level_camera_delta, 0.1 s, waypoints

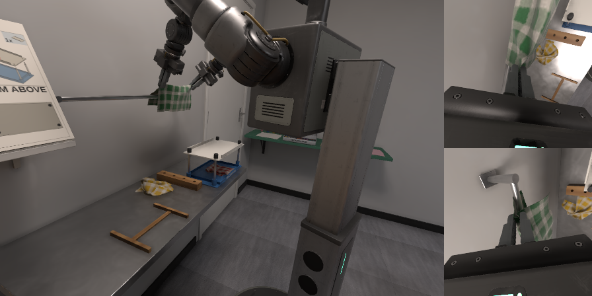R -146 16 1125, -72 66 22, 60 75 -28, 9. L -244 13 923, -38 88 29, 80 47 -37, 3. Base. Camera 487, 2 28 96, 100 -7 0

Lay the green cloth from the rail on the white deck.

R549487494489499477497 L549489493498501494501 B501500500
